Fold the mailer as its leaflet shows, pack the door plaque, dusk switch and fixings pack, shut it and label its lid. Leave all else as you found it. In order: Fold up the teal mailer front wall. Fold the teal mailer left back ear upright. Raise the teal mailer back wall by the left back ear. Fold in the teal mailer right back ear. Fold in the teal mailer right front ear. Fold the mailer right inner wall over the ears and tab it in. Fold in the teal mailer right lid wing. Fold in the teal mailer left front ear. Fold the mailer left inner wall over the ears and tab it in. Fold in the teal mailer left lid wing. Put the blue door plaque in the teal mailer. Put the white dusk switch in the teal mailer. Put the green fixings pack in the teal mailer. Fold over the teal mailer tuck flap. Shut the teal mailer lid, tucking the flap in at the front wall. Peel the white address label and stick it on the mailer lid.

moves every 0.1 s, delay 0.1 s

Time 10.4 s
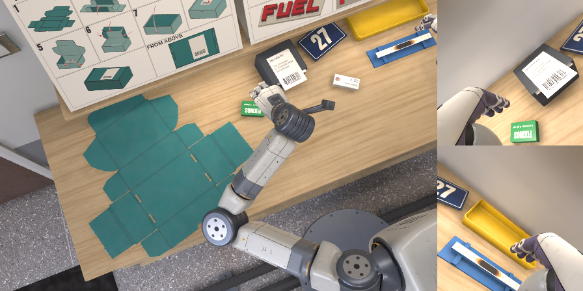C576 R647799400500600500463500593096t515488623i521606624m504606625r487607622l472604602e726785348 L533799352500600500537500407096t515512623i521394624m504394625r487393622l472396602e499793272

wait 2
R497500498499500502500
R493500495498499504500
R488500492496499506500e501499500
R483500489494499509500e499498501
R479499485492499512500e501498500
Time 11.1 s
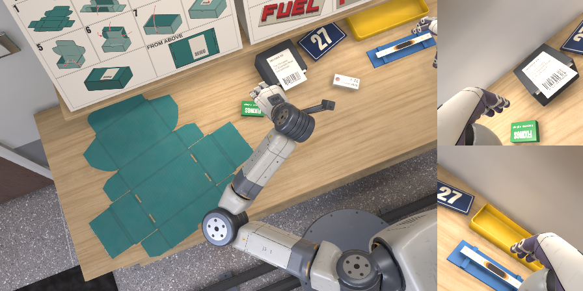C576 R643799398494600496462501593096t515488623i521606624m504606625r487607622l472604602e726785348 L533799352500600500537500407096t515512623i521394624m504394625r487393622l472396602e499793272

R475498480489499514500e500498501
R472496476486499516500e500498501
R468493472484499519500e499497501
R466490468481500521500e500498500
R466486465477501522500e501498500
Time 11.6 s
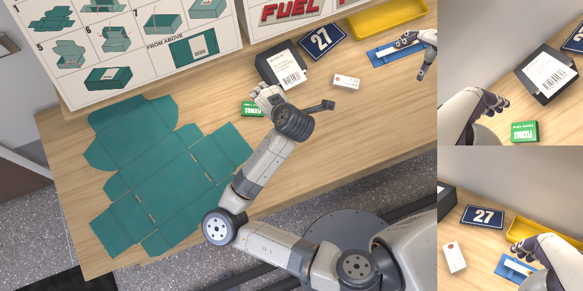C576 R628796385467591474459511591096t515488623i521606624m504606625r487607622l472604602e725784348 L533799352500600500537500407096t515512623i521394624m504394625r487393622l472396602e499793272

R466481462473502522500e500498501
R467475460469503523500e499498501
R469469459465503523500e499497501
R472463460461504522500e500497501
R475458463457504521500e500497501
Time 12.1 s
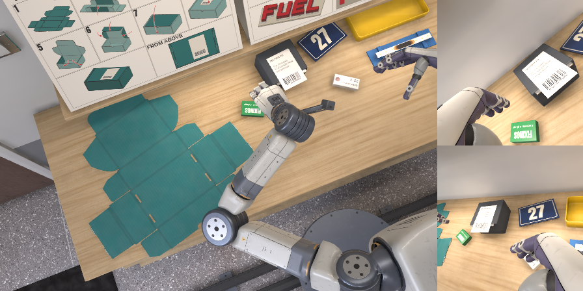C576 R610783364437549439454539580096t515488623i521606624m504606625r487607622l472604602e725783349 L533799352500600500537500407096t515512623i521394624m504394625r487393622l472396602e499793272

R479454468453505519500e500497501
R483451475450505517500e500496501
R487450482447505515500e499497501
R490451491444505513500e501499500
R493455500441504510500e499498501
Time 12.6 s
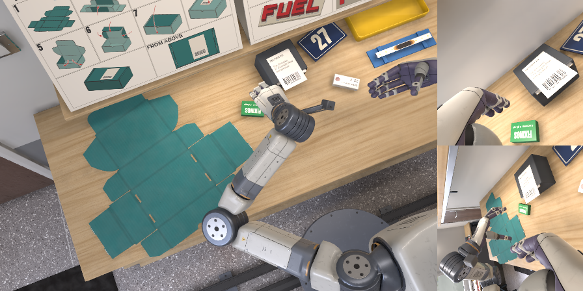C576 R601756351427472437442574534096t515488623i521606624m504606625r487607622l472604602e725781349 L533799352500600500537500407096t515512623i521394624m504394625r487393622l472396602e499793272

R495460508439504508500e501497500
R496466516438503506500e499496501
R496475521438502504500e500497501
R496485525438501502500e500498501
R496495528437501500500e501498500
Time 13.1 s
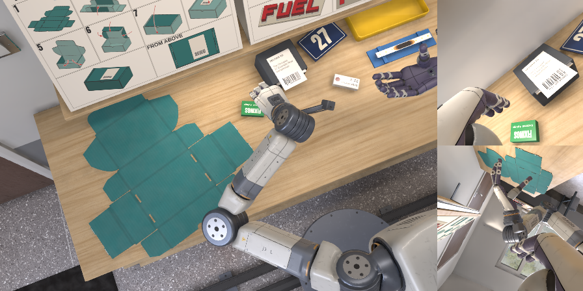C576 R598737359431428501434563459096t515488623i521606624m504606625r487607622l472604602e725779350 L533799352500600500537500407096t515512623i521394624m504394625r487393622l472396602e499794272

R496504528438500499500e501498500
R496513526440500498500e501498500
R495520522442500497500e500498501
R495526518444500496500
R496531513446500496500
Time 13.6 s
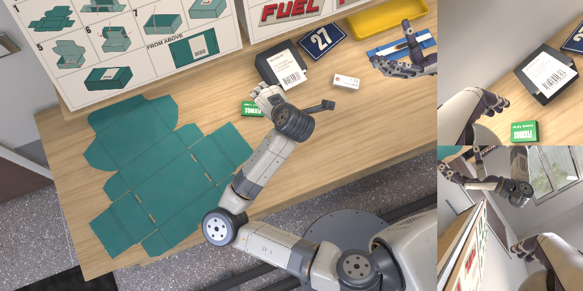C576 R596744375429467562435497424096t515488623i521606624m504606625r487607622l472604602e725778350 L533799352500600500537500407096t515512623i521394624m504394625r487393622l472396602e499793272

R497534508449501495500e500498500
R497535502452501494500
R498534497455501494500
R499532494459501494500
R500530492462502494500
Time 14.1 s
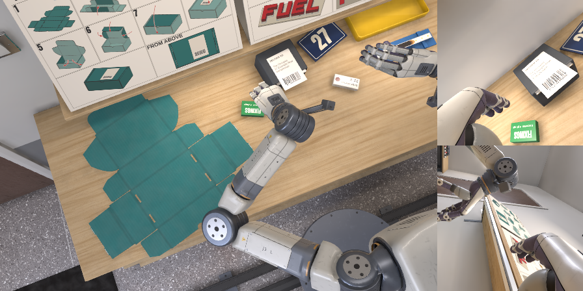C576 R594763377430531564431447451096t515488623i521606624m504606625r487607622l472604602e725776351 L533799352500600500537500407096t515512623i521394624m504394625r487393622l472396602e499793272

R501527490467502494500
R502524488471501494500
R502520489475501495500
R502516490479501495500
R502513491484501496500
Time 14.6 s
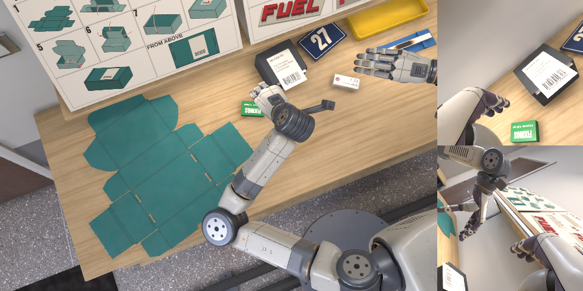C576 R595777371436566540424437484096t515488623i521606624m504606625r487607622l472604602e725775351 L533799352500600500537500407096t515512623i521394624m504394625r487393622l472396602e499793272

R501509493489501497500
R501506496493501498500
hold
hold
hold
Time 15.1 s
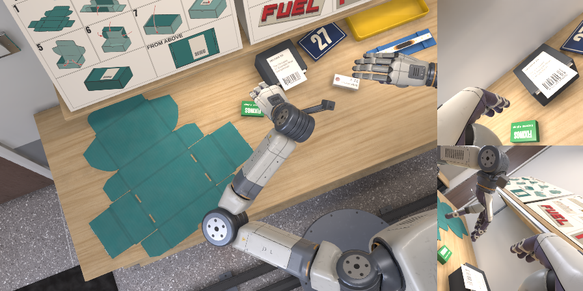C576 R596781368440574530422438494096t515488623i521606624m504606625r487607622l472604602e725775351 L533799352500600500537500407096t515512623i521394624m504394625r487393622l472396602e499793272

R500499500 L500499500
R500495500e500495500 L500496500e500496500
R500489500e500489500 L500490500e500490500
R500483500e500482500 L500483500e500483500
R500478500e500478500 L500477500e500478501
R500472500e500475501 L500472500e500475502
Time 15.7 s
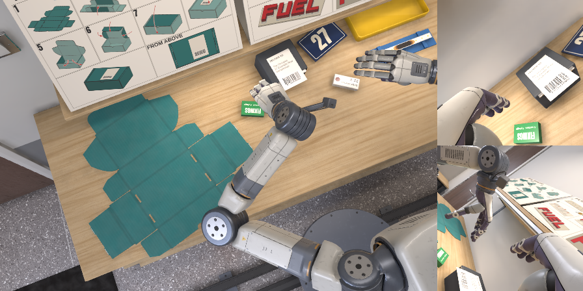C576 R596776368440574530422438494096t515488623i521606624m504606625r487607622l472604602e725771351 L533794352500600500537500407096t515512623i521394624m504394625r487393622l472396602e499790272

R500473500e500476501 L500473500e500475502
R500476500e500477500 L500476500e500477501
R500478500e500478500 L500478500e500478500
R500478500e500478500 L500478500e500478500
R500480500e500479500 L500479500e500479500
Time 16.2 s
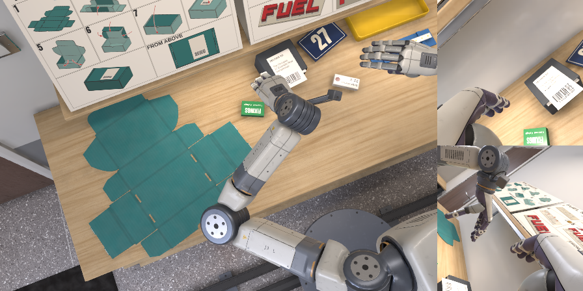C576 R596763368440574530422438494096t515488623i521606624m504606625r487607622l472604602e725759351 L533781352500600500537500407096t515512623i521394624m504394625r487393622l472396602e499778273

R500479500e500479500 L500479500e500479500
R500480500e500480500 L500480500e500480499
R500478500e500478500 L500478500e500478500
R500479500e500478500 L500479500e500478500
R500478500e500478500 L500478500e500478500
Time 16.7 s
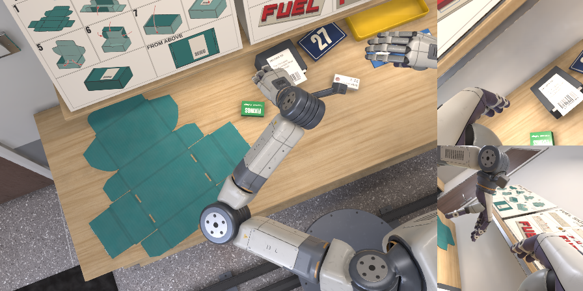C576 R596752368440574530422438494096t515488623i521606624m504606625r487607622l472604602e725749351 L533770352500600500537500407096t515512623i521394624m504394625r487393622l472396602e499767273

R500479500e500479500 L500479500e500479499
R500478500e500478500 L500478500e500478500
R500480500e500479500 L500480500e500479499
R500484500e501480499 L500484500e500481497
R500490500 L500490500e500487497
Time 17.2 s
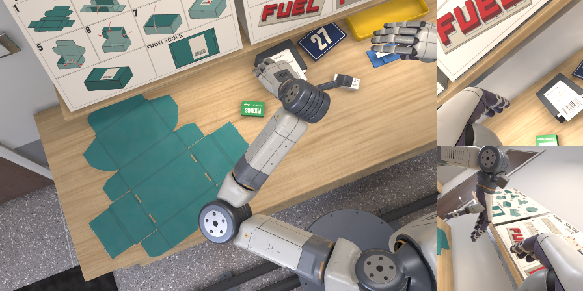C576 R596741368440574530422438494096t515488623i521606624m504606625r487607622l472604602e725738351 L533759352500600500537500407096t515512623i521394624m504394625r487393622l472396602e499756273

L500496500
hold
R500500501
hold
hold
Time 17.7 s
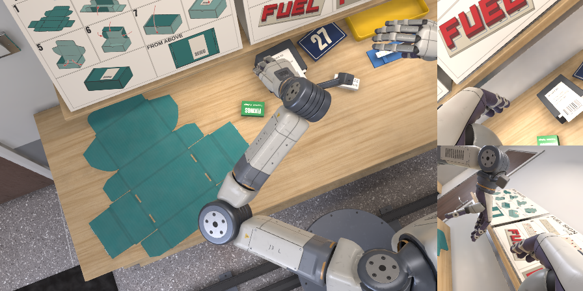C576 R596740368440574530422438494096t515488623i521606624m504606625r487607622l472604602e725734351 L533758352500600500537500407096t515512623i521394624m504394625r487393622l472396602e499753272

hold
B500504501
B500511502
B500520503
B500529504
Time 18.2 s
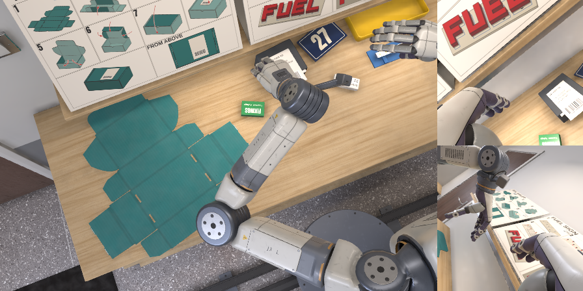C576 R594740367439574530422438494096t515488623i521606624m504606625r487607622l472604602e723734350 L531758351500600500537500407096t515512623i521394624m504394625r487393622l472396602e497753271

B500537505
B500544507
B501550508
B502556509
B501561509
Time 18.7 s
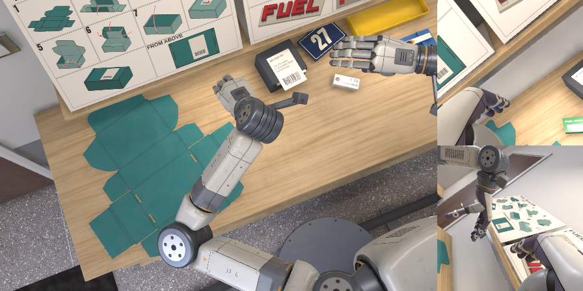C576 R568740357439574528422438492096t515488623i521606624m504606625r487607622l472604602e700734345 L506758339500600500539500408096t515512623i521394624m504394625r487393622l472396602e477753260

B501564510
B503566510
B504568510
B504569510
B504567511
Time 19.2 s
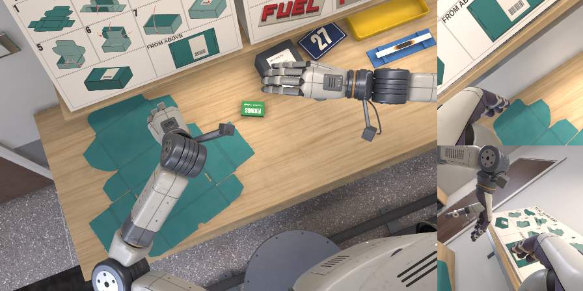C576 R529740342438574526422438489096t515488623i521606624m504606625r487607622l472604602e663734335 L468758322500600500543500410096t515512623i521394624m504394625r487393622l472396602e443753242

B504567511
B505564510
B506559509
B505554508
B505548507
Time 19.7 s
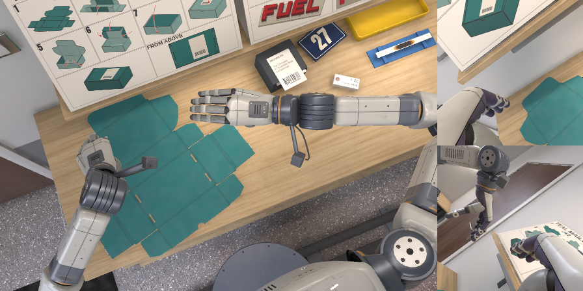C576 R491740327437574524422438486096t515488623i521606624m504606625r487607622l472604602e625734325 L431758305500600500546500411096t515512623i521394624m504394625r487393622l472396602e409753224

B505542507
B504535506
B503527504
B502519503
B501510501
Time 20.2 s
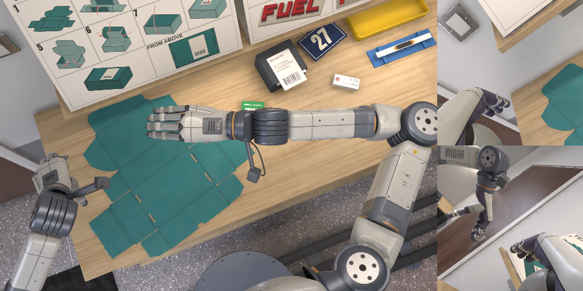C576 R470740319437574522423438484096t515488623i521606624m504606625r487607622l472604602e602734319 L410758295500600500548500412096t515512623i521394624m504394625r487393622l472396602e388753212

hold
hold
hold
hold
hold
